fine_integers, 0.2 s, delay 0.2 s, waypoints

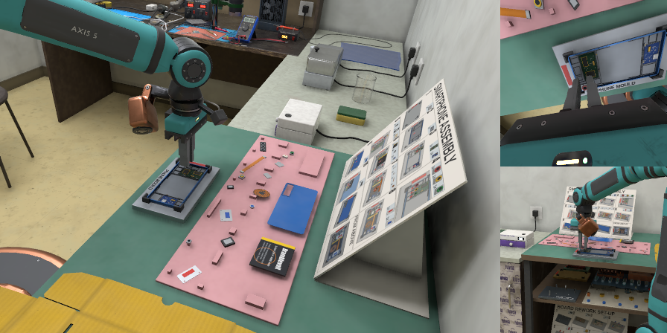R 422 355 44, 0 0 -100, -1 -100 0, 12. Camera 749 -311 523, -21 81 -55, 95 31 9
42152,35508,4432,31376,-135,22,1230

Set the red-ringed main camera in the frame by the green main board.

41849,35988,4299,31406,177,-74,1026
